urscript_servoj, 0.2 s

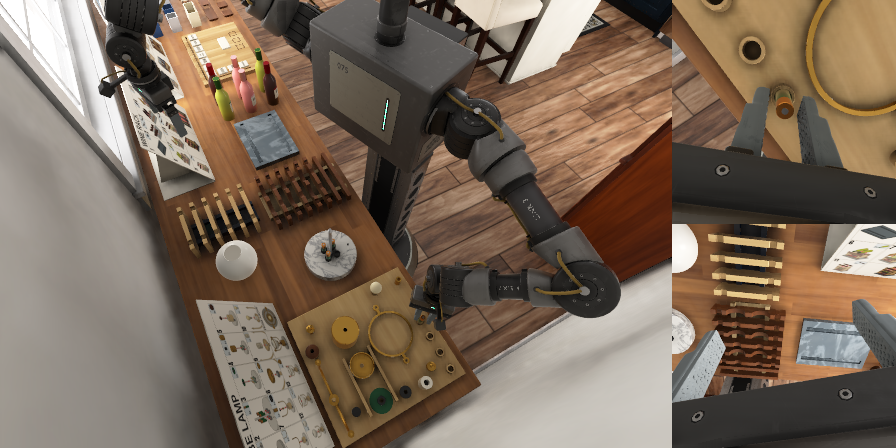R joints 139 40 -129 108 -75 33 149, 483 -344 419, 0 0 -100, 0 -100 0, 110. L joints 77 72 -123 129 -49 -42 -19, 310 433 55, 19 9 -98, 43 -90 0, 26. Torso joints 822. Base. Camera 678 430 1079, -36 -33 -87, -69 72 0
servoj([2.4322, 0.7047, -2.2584, 1.8919, -1.3136, 0.5684, 2.6089]) # right
rq_move(0) # right
servoj([1.3461, 1.2593, -2.1550, 2.2561, -0.8616, -0.7298, -0.3254]) # left
rq_move(195) # left
set_torso([0.822])
set_base([0.000, 0.000, 0.0000])

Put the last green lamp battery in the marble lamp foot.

servoj([1.3459, 1.2578, -2.1548, 2.2547, -0.8618, -0.7290, -0.3250]) # left
rq_move(255) # left
